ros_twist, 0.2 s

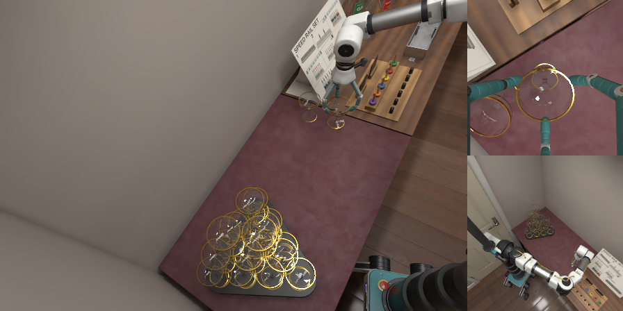R 345 -604 143, 0 0 -100, -17 99 0, 81, tips 0 -47 199, 41 24 199, -41 24 200. Base. Camera 388 194 1069, 29 -47 -83, -95 -23 -20

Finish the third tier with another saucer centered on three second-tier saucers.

twist: {linear: {x: 0.060, y: 0.140, z: 0.120}, angular: {x: 0.00, y: 0.00, z: 0.00}}
gripper: {position: 0.066}
thumb: {thumb_x: 0.000, thumb_y: 0.000, thumb_z: 0.000}
index: {index_x: 0.000, index_y: 0.000, index_z: 0.000}
middle: {middle_x: 0.000, middle_y: 0.000, middle_z: 0.000}
cmd_vel: {linear: {x: 0.000, y: 0.000}, angular: {z: 0.00}}
